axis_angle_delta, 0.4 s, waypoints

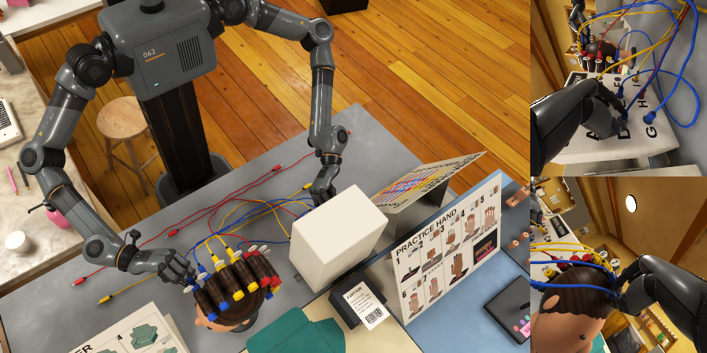R 669 -276 262, 73 34 -59, 33 58 74, 3, tips 13 32 123, 25 59 125, 6 45 64, -14 43 57. L 667 192 123, 74 -4 -67, -13 97 -20, 3, tips 16 -34 123, 25 -61 126, 6 -45 63, -14 -43 56. Camera 1031 -275 1196, -45 29 -84, 56 83 -1

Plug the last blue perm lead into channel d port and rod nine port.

right position: -5.0 -2.8 4.9; rotation: -0.37 -0.02 -0.93 10.3; gripper: 1.2; thumb: 0.2 -0.6 0.0; index: 0.1 0.8 -0.1; middle: 0.0 0.0 0.6; ring: 0.0 -0.1 0.5
left position: -4.4 0.8 5.8; rotation: -0.10 0.01 0.99 9.9; gripper: 1.2; thumb: 0.1 0.7 0.0; index: 0.1 -0.6 -0.2; middle: 0.0 0.0 0.6; ring: 0.0 0.1 0.6
